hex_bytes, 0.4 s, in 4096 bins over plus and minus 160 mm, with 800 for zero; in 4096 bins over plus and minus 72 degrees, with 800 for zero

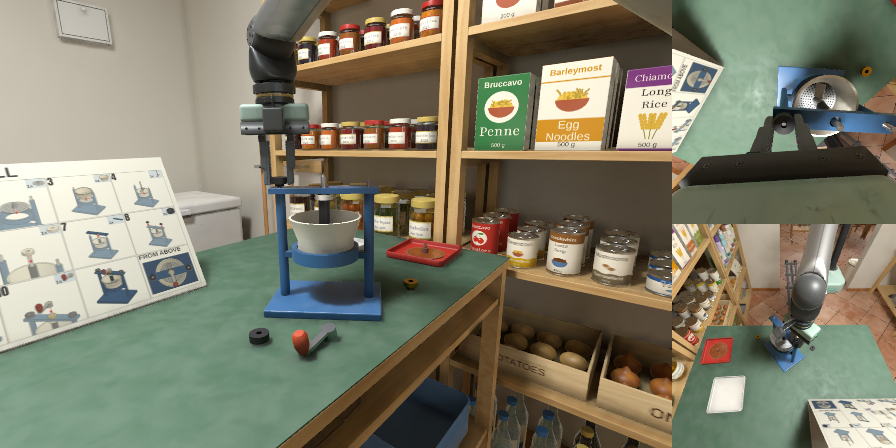R -100 60 630, 0 100 0, 100 0 4, 28. Base. Camera 292, 0 22 97, 100 2 0

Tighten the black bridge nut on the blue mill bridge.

8008008007FC801CF0FFF800800800
